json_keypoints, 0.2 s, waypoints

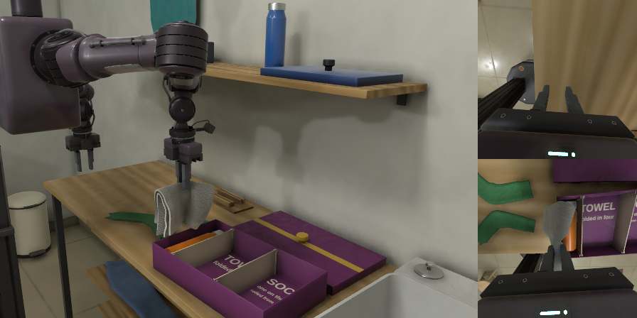R 331 -270 211, 0 0 -100, 8 -100 0, 12. L 277 312 121, 0 0 -100, 100 -2 0, 31. Base. Camera -269 -1209 607, 62 73 -28, 77 -64 2
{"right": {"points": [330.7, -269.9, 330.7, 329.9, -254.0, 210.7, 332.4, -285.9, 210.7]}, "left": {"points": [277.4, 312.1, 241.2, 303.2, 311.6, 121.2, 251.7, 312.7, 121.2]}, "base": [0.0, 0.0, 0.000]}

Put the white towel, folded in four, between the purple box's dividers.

{"right": {"points": [330.7, -269.8, 330.9, 330.2, -256.7, 210.9, 332.2, -283.0, 210.9]}, "left": {"points": [277.4, 312.3, 241.1, 303.2, 311.7, 121.2, 251.8, 312.8, 121.1]}, "base": [0.1, 0.2, 0.000]}
